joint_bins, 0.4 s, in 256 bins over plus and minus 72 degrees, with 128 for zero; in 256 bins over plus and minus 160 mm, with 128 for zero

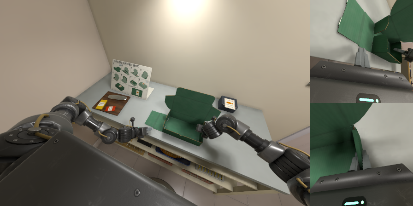R joints 57 21 -79 89 -67 -53 -40, 572 -128 902, 46 0 -89, 1 -100 0, 9. L joints 46 52 -117 116 39 -35 -82, 438 218 894, 72 -40 -57, 2 -81 59, 0. Torso joints 879. Base. Camera 117 34 1575, 62 28 -74, 42 -91 0

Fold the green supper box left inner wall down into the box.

127 135 130 134 137 133 123 11 129 127 128 126 126 129 130 1 128 128 128 128
